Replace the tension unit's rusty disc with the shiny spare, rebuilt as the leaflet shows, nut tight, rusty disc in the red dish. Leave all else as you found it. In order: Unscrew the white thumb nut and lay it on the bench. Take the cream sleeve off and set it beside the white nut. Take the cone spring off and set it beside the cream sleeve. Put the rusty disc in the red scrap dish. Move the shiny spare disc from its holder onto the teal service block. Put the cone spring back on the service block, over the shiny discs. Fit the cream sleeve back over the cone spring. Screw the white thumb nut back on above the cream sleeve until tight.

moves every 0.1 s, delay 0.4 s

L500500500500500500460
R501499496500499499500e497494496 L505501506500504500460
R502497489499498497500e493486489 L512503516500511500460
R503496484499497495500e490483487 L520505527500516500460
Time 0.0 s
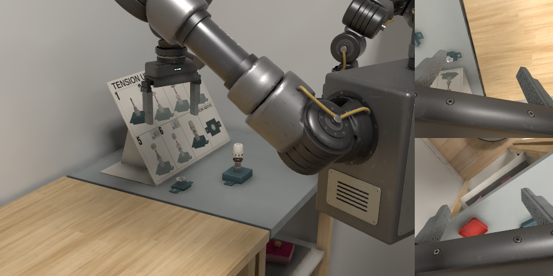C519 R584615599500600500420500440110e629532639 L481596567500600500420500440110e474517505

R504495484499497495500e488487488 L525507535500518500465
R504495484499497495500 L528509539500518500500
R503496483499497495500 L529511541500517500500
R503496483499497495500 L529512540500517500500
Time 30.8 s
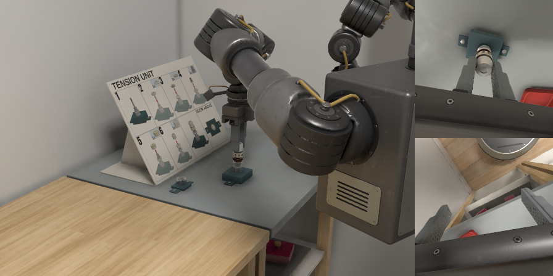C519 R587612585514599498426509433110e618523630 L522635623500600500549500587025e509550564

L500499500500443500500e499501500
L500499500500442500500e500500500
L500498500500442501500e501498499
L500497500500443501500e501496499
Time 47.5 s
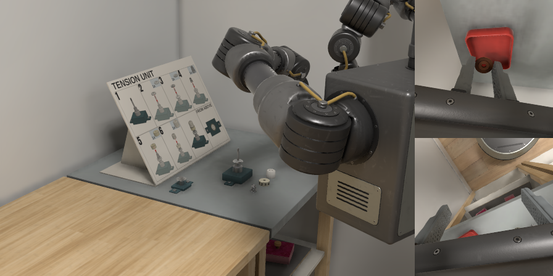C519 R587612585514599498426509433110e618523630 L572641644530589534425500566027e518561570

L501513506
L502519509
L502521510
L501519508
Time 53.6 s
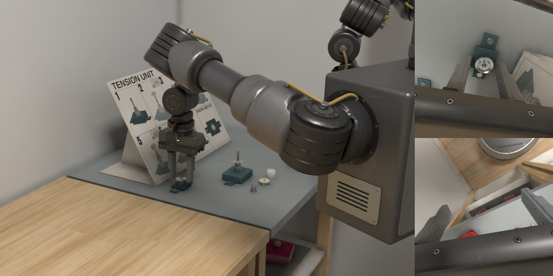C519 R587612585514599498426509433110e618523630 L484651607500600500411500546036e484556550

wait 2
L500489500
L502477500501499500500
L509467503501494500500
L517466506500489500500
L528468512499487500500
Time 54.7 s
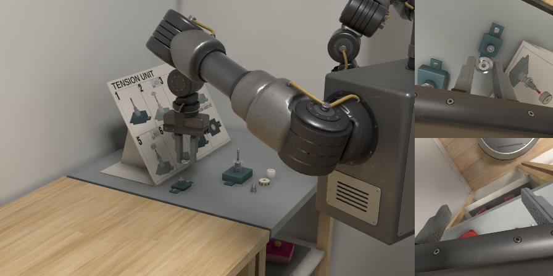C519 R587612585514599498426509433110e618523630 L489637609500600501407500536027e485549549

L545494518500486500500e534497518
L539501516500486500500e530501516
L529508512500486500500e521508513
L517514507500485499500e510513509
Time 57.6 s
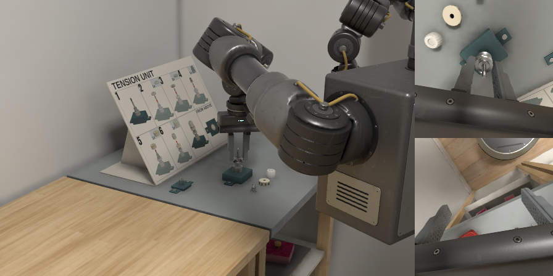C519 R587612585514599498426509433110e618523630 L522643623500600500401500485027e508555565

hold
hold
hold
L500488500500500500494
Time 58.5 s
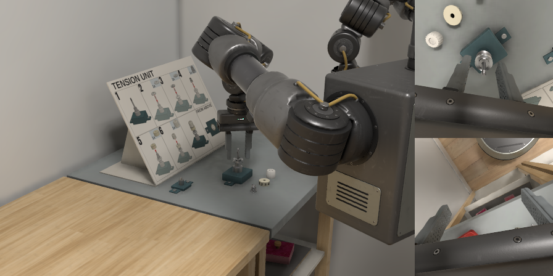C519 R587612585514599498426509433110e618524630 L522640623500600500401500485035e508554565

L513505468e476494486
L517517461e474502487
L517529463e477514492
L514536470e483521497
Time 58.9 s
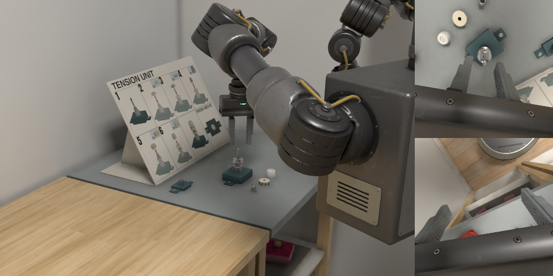C519 R587612585514599498426509433110e618523630 L524630620500600500401500485034e508547563

L508535482
L504528491
L502516497
hold
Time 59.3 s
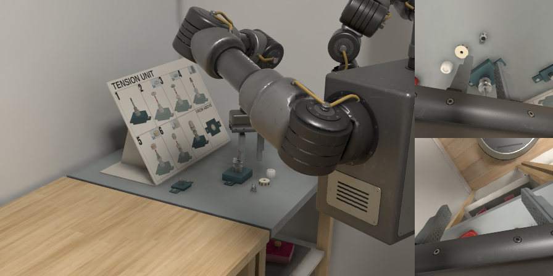C519 R587612585514599498426509433110e618523630 L530639605500600501401500485034e498548558

hold
hold
L499507500
L499514500
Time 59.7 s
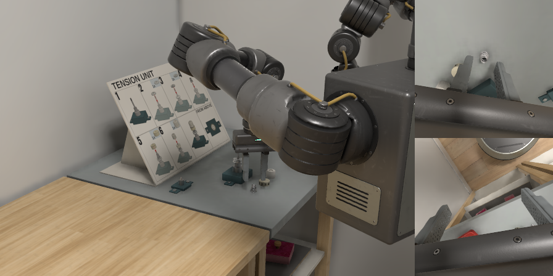C519 R587612585514599498426509433110e618523630 L532648602500600500401500485034e495556559

L500517500
L501516500
L501510500
L500505500
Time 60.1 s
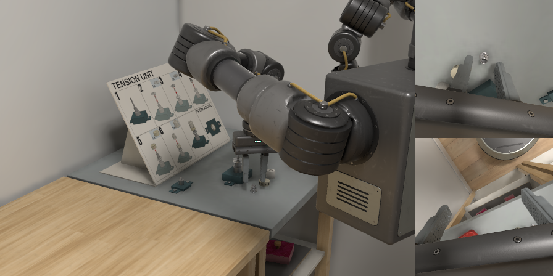C519 R587612585514599498426509433110e618523630 L532650602500600500401500485034e495557559

hold
hold
L500499500500500500480
hold
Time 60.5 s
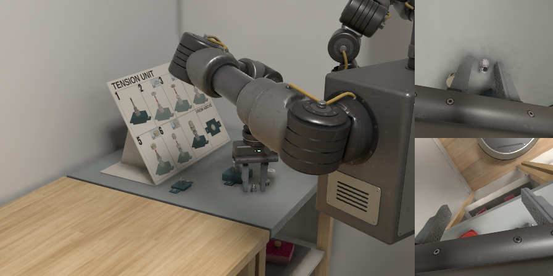C519 R587612585514599498426509433110e618523630 L532656602500600500401500485034e495561560

L500500500
hold
hold
hold
L500489500500500500497
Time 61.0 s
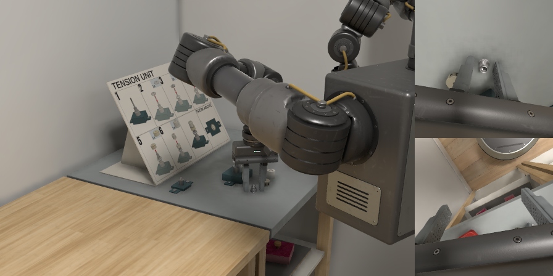C519 R587612585514599498426509433110e618523630 L532656602500600500401500485023e495561560

L500476500
L498464504
L496459508e505470495
L493458517e511471498
L489461525e516475501
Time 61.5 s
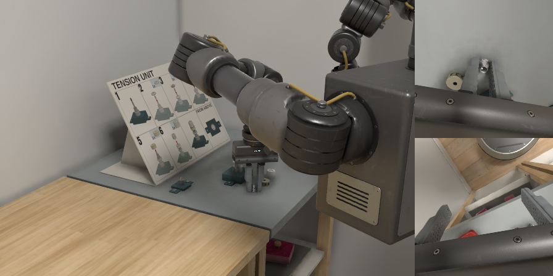C519 R587612585514599498426509433110e618523630 L532654602500600500401500485017e495561560

L486469532e524477505
L484478536e529483509
L486489533e527496512
L489501525e520506512
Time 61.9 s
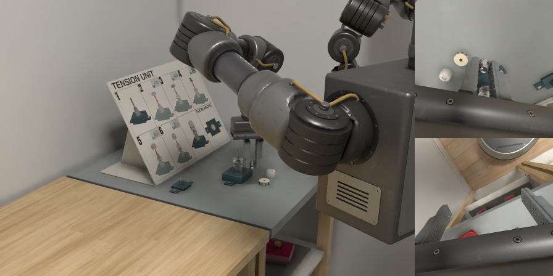C519 R587612585514599498426509433110e618523630 L530638606500600500401500485017e497549558

L493510514
L497514505
L499511501
hold
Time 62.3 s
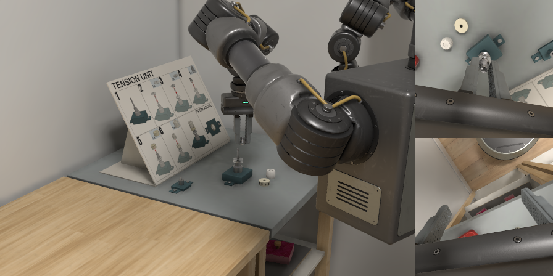C519 R587612585514599498426509433110e618523630 L525629618500600500401500485017e508543561

hold
hold
L500506500
L500511500
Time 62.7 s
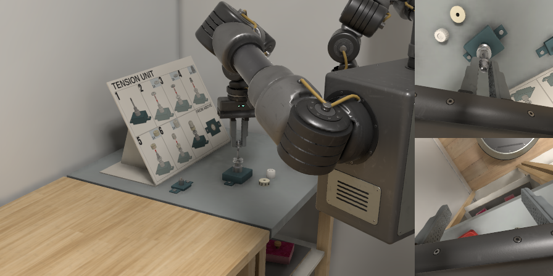C519 R587612585514599498426509433110e618523630 L522633623500600500401500485016e510547564

L500512499
L500508499
L500505500
L500504500
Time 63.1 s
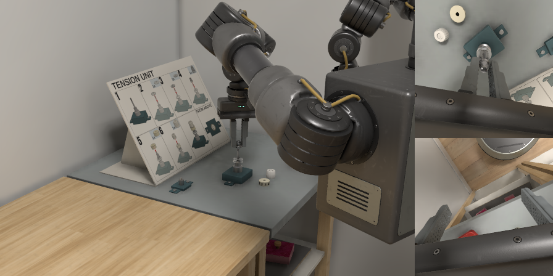C519 R587612585514599498426509433110e618523630 L522634623500600500401500485016e510548564

hold
hold
hold
L500505500
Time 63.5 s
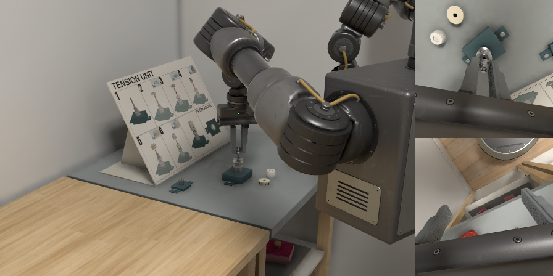C519 R587612585514599498426509433110e618523630 L522637623500600500401500485016e509550564

L500510500
L500509500
L500504500500500500518
hold
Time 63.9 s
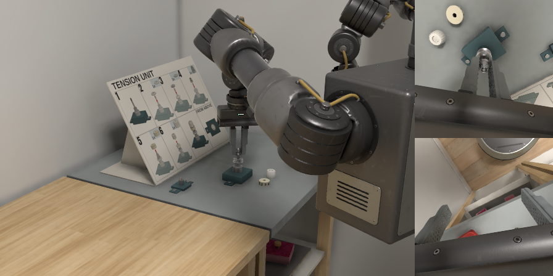C519 R587612585514599498426509433110e618523630 L522638623500600500401500485016e509551564

hold
hold
hold
L500500500
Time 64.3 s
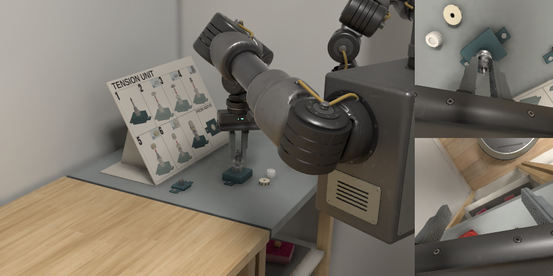C519 R587612585514599498426509433110e618523630 L522641623500600500401500485026e509553565

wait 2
L500489500500500500508
L500478500
L501473499
L504478497
L511486493
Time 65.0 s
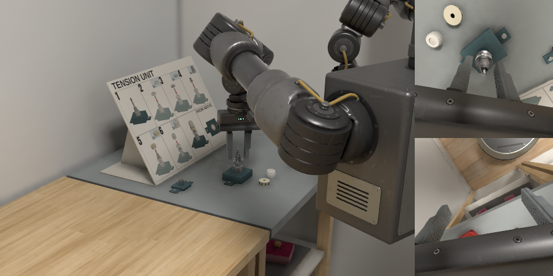C519 R587612585514599498426509433110e618523630 L522641623500600500401500485034e509553565

L520496489
L528509484e497499498
L532521482e498507501
L529532483e498517505
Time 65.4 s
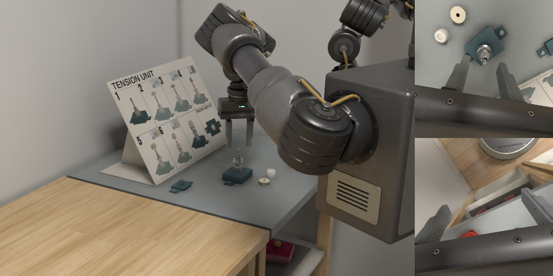C519 R587612585514599498426509433110e618523630 L523632623500600500401500485042e510547563

L522537488e499523507
L513534493e499522506
L505526497e499517504
L501515499
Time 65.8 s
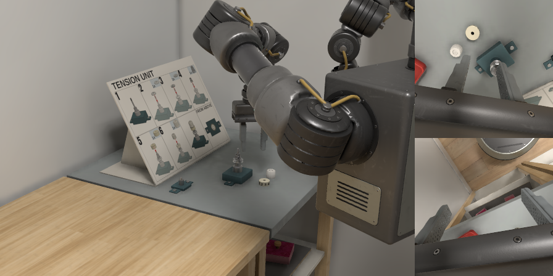C519 R587612585514599498426509433110e618524630 L534635617500600500401500485042e509547563

hold
hold
hold
L500505499
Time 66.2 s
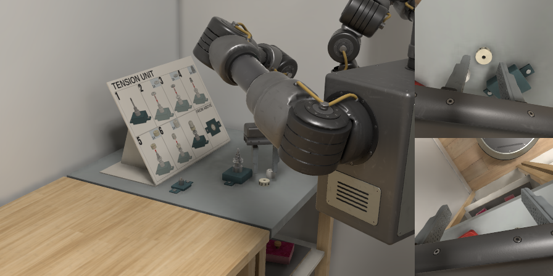C519 R587612585514599498426509433110e618523630 L540649613500600500401500485042e509555565

L500511499
L500514500
L500512501
L500508500
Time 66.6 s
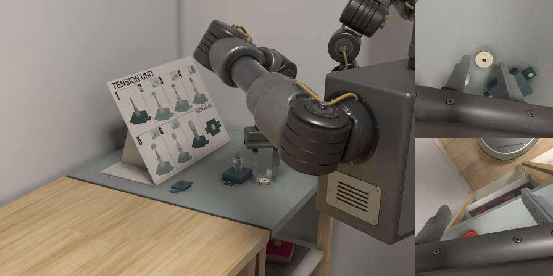C519 R587612585514599498426509433110e618523630 L540650613500600500401500485042e509556566

hold
L500501500
L500500500500500500484
hold
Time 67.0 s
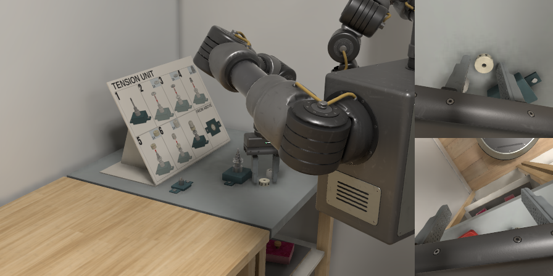C519 R587612585514599498426509433110e618523630 L540655613500600500401500485042e509560566

hold
hold
L500500500500500500497
hold
hold
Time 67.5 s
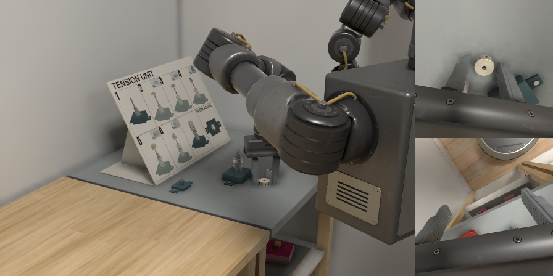C519 R587612585514599498426509433110e618523630 L540656613500600500401500485037e509561567

L500486499
L499471500
L494458503
L488453507e501467491
L477453513e503468491
L469461517e504477493
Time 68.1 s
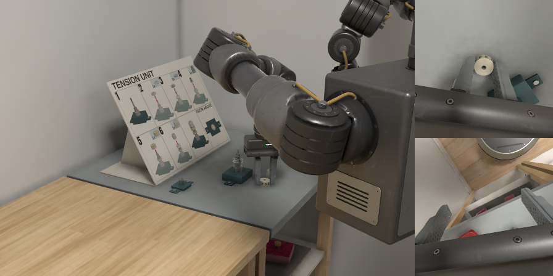C519 R587612585514599498426509433110e618523630 L540654613500600500401500486028e509559566

L467476519500499500500e504489497
L470491517
L481506511
L492513504
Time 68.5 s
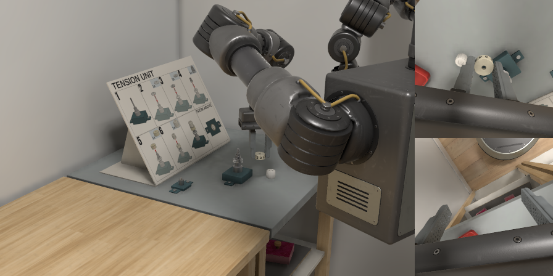C519 R587612585514599498426509433110e618523630 L535635616500600500401500486028e509547563

L498511501
hold
hold
hold
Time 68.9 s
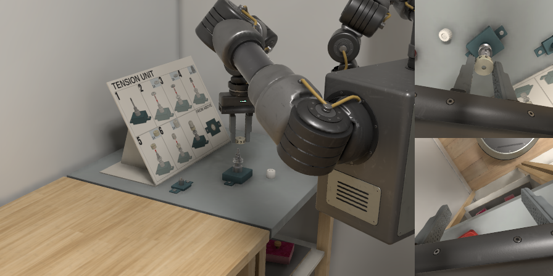C519 R587612585514599498426509433110e618523630 L523630623500600500401500485028e510545563

L500504500
L500508500
L500509500
L500507500
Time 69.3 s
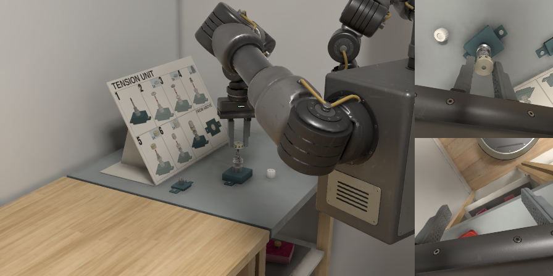C519 R587612585514599498426509433110e618523630 L522633623500600500401500485028e510547564

L500505500
L500504500
L500503500
hold
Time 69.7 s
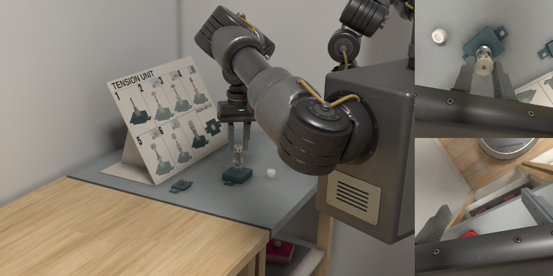C519 R587612585514599498426509433110e618523630 L522636623500600500401500485028e510549564

hold
hold
L500502499
L500504500
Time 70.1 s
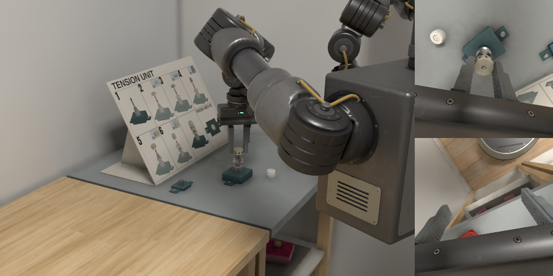C519 R587612585514599498426509433110e618523630 L522637623500600500401500485028e509550564

L500504500
L500503500500500500514
hold
hold
hold
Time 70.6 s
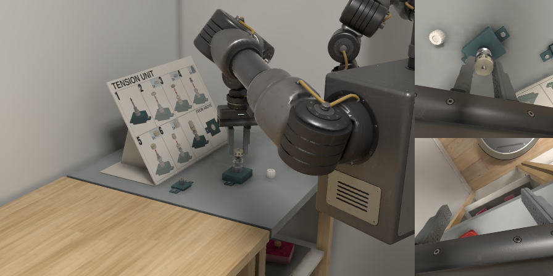C519 R587612585514599498426509433110e618523630 L522638623500600500401500485028e509551564

hold
hold
L500489500
L501479500
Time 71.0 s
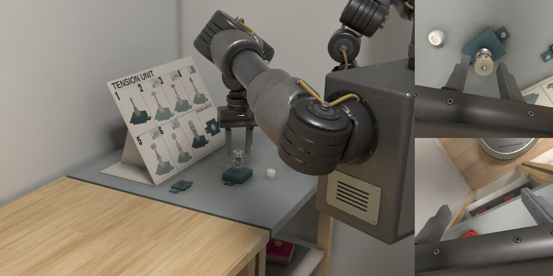C519 R587612585514599498426509433110e618523630 L522639623500600500401500485042e509551565

L504477500500500500497
L508482500
L519491502
L530500504
L538512505e522507510
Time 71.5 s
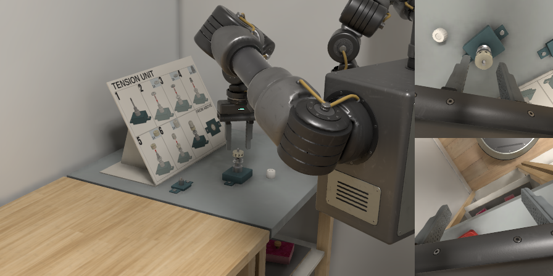C519 R587612585514599498426509433110e618523630 L522633623500600500401500485042e510549564

L539521505e522512511
L535530504
L525535503
L514533502
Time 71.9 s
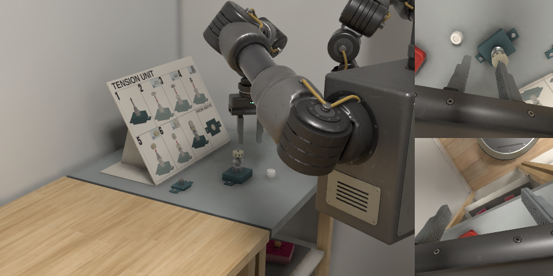C519 R587612585514599498426509433110e618523630 L532631624500600500401500485039e514547565

L506525500
L501513500
hold
L500500500
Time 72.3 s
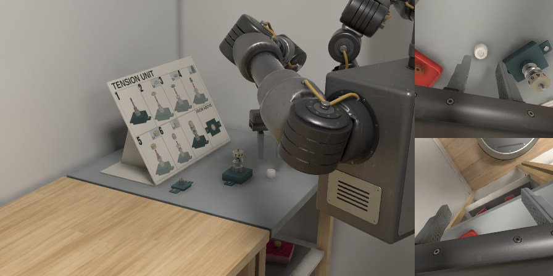C519 R587612585514599498426509433110e618523630 L545644626500600500401500485039e523554570

hold
L499501500
L499506500
L500512499
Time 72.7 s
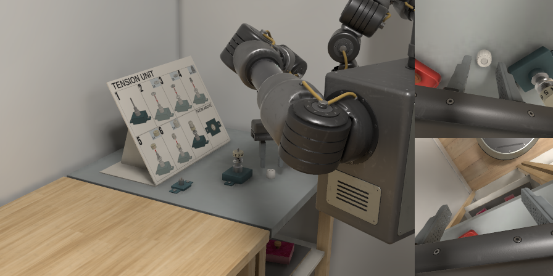C519 R587612585514599498426509433110e618523630 L545649626500600500401500485039e524559571

L501515499
L500514500
L500509501
L500504500
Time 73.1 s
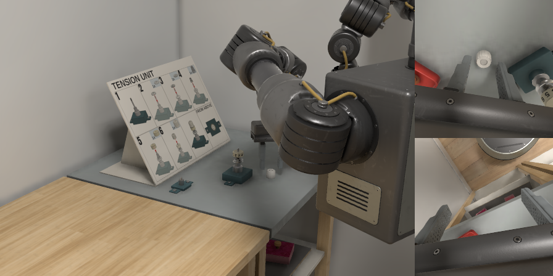C519 R587612585514599498426509433110e618523630 L545651626500600500401500485039e523560571

hold
hold
L500500500500500500477
hold
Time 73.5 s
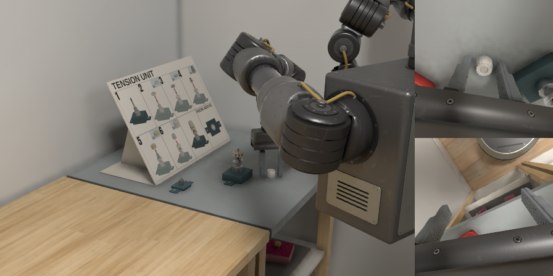C519 R587612585514599498426509433110e618523630 L545655626500600500401500485039e524564572

hold
hold
hold
hold
hold
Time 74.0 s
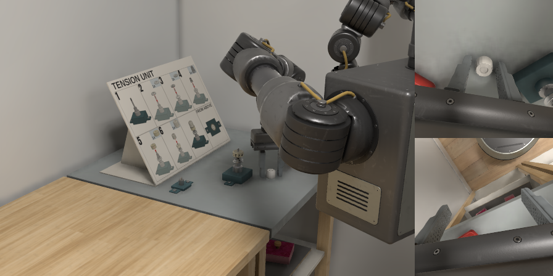C519 R587612585514599498426509433110e618523630 L545656626500600500401500485031e524564572

hold
L500488499
L499476499
L496465499500496500500
L490459499500492500500
L481458498500491500500
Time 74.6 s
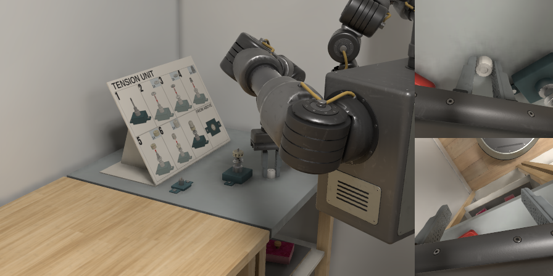C519 R587612585514599498426509433110e618523630 L545656626500600500401500485025e524564572

L473461496500490500500
L465469495500490500500
L461477495500490500500
L465490496500490500500
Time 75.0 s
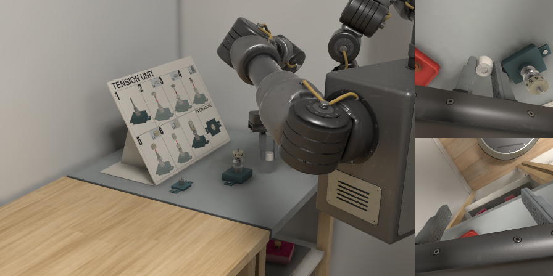C519 R587612585514599498426509433110e618523630 L542640626500600500403500478025e522556570

L473501496499490500500
L485511498499490500500
L494514500500491500500e495507500
L499510500501494501500
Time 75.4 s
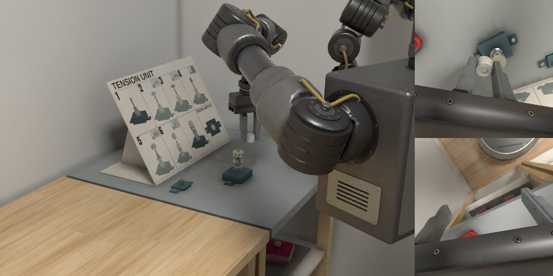C519 R587612585514599498426509433110e618523630 L528628624500600501407500464025e513548565

hold
L501500499500500500500
hold
L500500500
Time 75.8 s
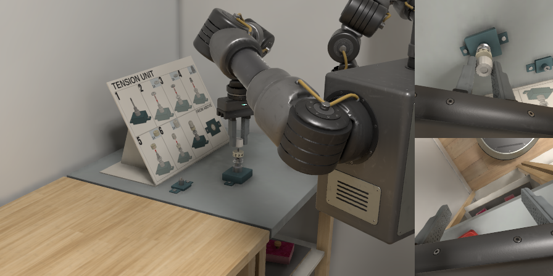C519 R587612585514599498426509433110e618523630 L522632623500600500413500452025e509550564

hold
L500501500
hold
L500503500
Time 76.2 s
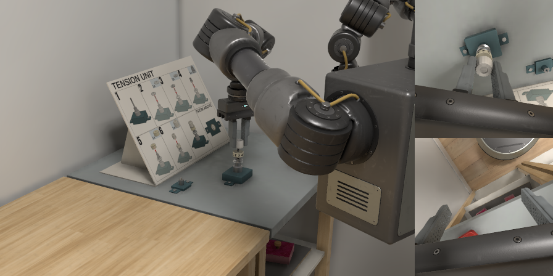C519 R587612585514599498426509433110e618523630 L522633623500600500413500451025e509550564

L500504500
L500505500
L500505500
hold
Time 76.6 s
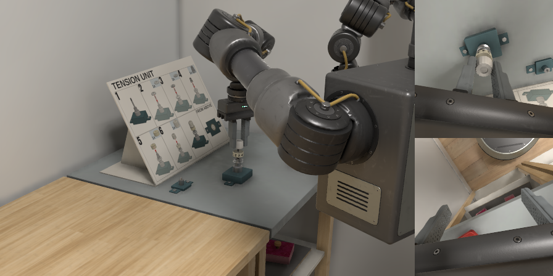C519 R587612585514599498426509433110e618523630 L522633623500600500413500451025e509550564

hold
L500501500500523500500
L500501500500546500500
L500501500500556500500
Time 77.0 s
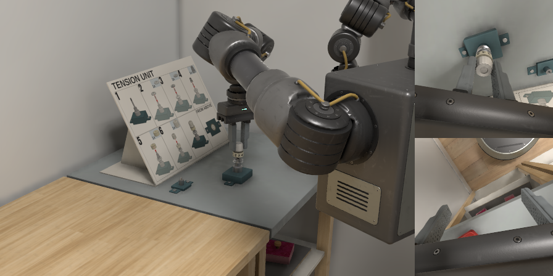C519 R587612585514599498426509433110e618523630 L522635623500600500413500451025e508552564

L500501500500557500500e506486498
L500501500500558500500
L500501500500558500500
L500501500499557500500e504495499
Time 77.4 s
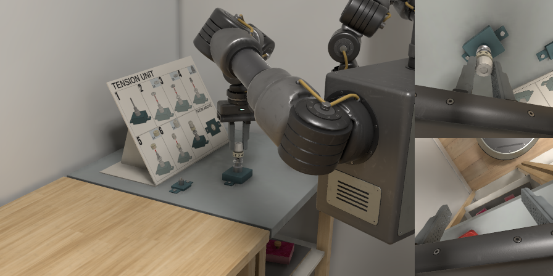C519 R587612585514599498426509433110e618523630 L522635623500600500400500491025e509550564

L500501500499557500500e503499500
L500501500499557500500e502501501
L500501500500557500500e500501501
L500501500500557500500e500501501
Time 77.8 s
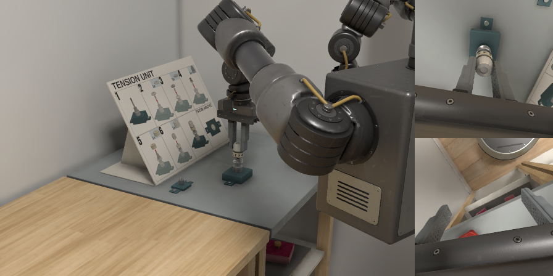C519 R587612585514599498426509433110e618523630 L522635623500600501426500568025e511545563

L500501500500557500500e501500501
L500501500500557500500e501501501
L500501500500557501500e501501501
L500501500500557501500e501501501
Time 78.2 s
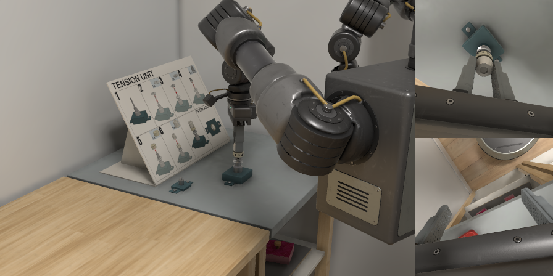C519 R587612585514599498426509433110e618523630 L522635623500600500501500600025e512544563

L500501500500557501500e501501501
L500501500500557501500e501501501
L500501500500558501500e502500501
L500501500500557501500e502499500
